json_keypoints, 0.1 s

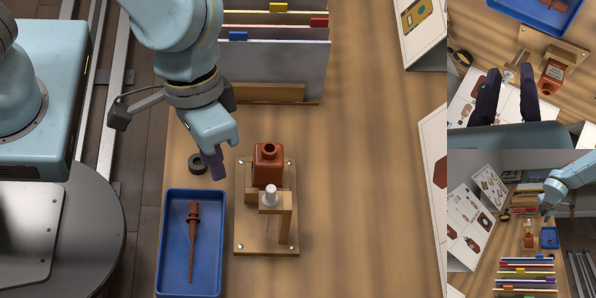R 440 -258 156, 18 -36 -92, -39 83 -40, 24. Camera 478 -727 866, -2 56 -83, 100 3 0
{"arm": {"points": [419.1, -215.3, 265.7, 449.2, -276.5, 164.5, 431.7, -239.7, 146.8]}}

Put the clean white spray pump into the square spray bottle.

{"arm": {"points": [421.6, -220.2, 276.5, 461.6, -275.3, 175.2, 430.9, -248.2, 158.0]}}
